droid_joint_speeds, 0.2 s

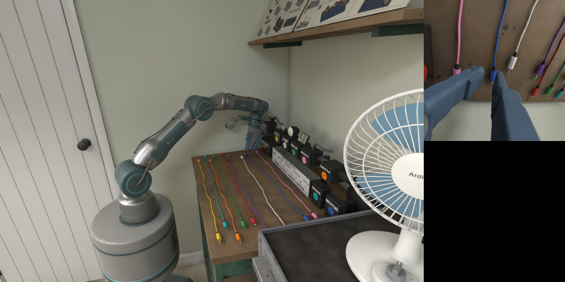R joints -26 50 55 9 86 -64, 613 325 52, -24 7 -97, -97 2 24, 19. Torso joints 59. Base. Camera 268 -860 568, 11 93 -35, 99 -14 -7

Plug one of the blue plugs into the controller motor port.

[-0.05, 0.17, -0.29, -0.12, 0.35, -0.37, 0.79, 0.000, 0.000, 0.000, 0.00]
